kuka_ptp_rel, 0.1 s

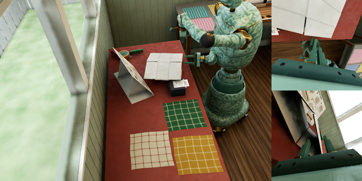R joints 10 -3 -66 98 -59 -92 33, 416 29 90, 98 -18 -2, -4 -31 95, 45. L joints 121 26 -94 101 145 -99 94, 448 47 291, -3 -18 -98, -17 -97 18, 6. Torso joints 293. Base. Camera 744 1640 1353, 6 -72 -70, -99 3 -11

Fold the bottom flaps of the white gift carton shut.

R: PTP_REL {A1 0.93, A2 0.07, A3 0.78, A4 -0.51, A5 0.38, A6 0.85, A7 -0.05}
L: PTP_REL {A1 -0.03, A2 -0.02, A3 0.00, A4 -0.06, A5 0.00, A6 -0.01, A7 -0.04}
L: GRIP(7.9)
